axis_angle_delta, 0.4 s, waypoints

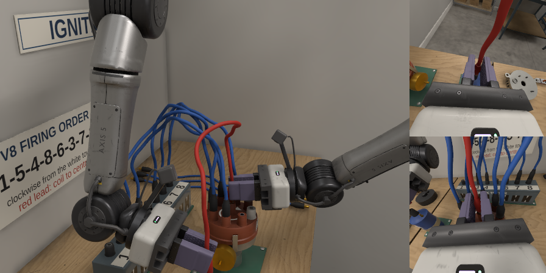R -167 90 186, -18 98 -8, 98 18 0, 14. L -389 98 185, -2 -96 -28, -100 2 0, 15. Base. Camera -857 -17 560, 91 22 -35, 24 -97 0

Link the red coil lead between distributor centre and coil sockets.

right position: 0.2 -0.3 -1.4; rotation: -0.93 -0.36 0.03 1.6; gripper: 0.0
left position: 0.3 0.1 -0.9; rotation: 0.97 -0.25 0.03 1.4; gripper: 0.0
base: 0.0 0.0 0.0
